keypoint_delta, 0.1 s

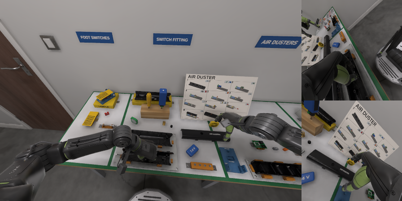R 350 492 296, 1 100 1, 11 -1 99, 88, tips 15 -5 124, 23 99 126, 6 98 125, -10 40 66, -21 39 60. L -19 595 190, -8 100 3, -99 -8 7, 8, tips 16 -30 124, 15 -62 125, 7 -45 62, -10 -43 56, -22 -41 51. Base. Camera 637, 0 70 71, 100 0 0

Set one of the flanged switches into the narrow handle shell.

R500500500500500500500500500t500500500m500500500r500500500l500500500 L501501501508500499492499500t500488497i502512496m500500500r500500500l500500500 B500500500
